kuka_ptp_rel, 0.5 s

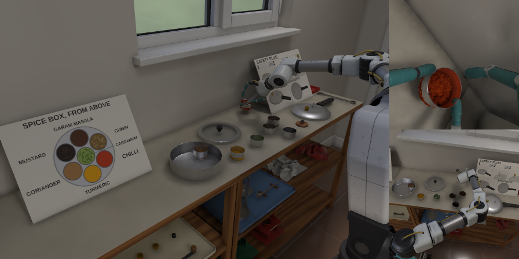R joints 96 61 -102 72 -114 34 -84, 821 -474 70, 76 -12 -64, 18 -90 39, 51, tips 0 -37 199, 21 12 197, -29 21 199. Torso joints 277. Base. Camera -109 709 656, 66 -59 -46, -66 -75 0

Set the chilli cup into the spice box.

PTP_REL {A1 3.23, A2 1.83, A3 1.54, A4 12.12, A5 0.27, A6 4.39, A7 -1.62}
GRIP(35.6)
SET_thumb({thumb_x 0.0, thumb_y -1.2, thumb_z 0.7})
SET_middle({middle_x -1.2, middle_y -0.6, middle_z -0.1})
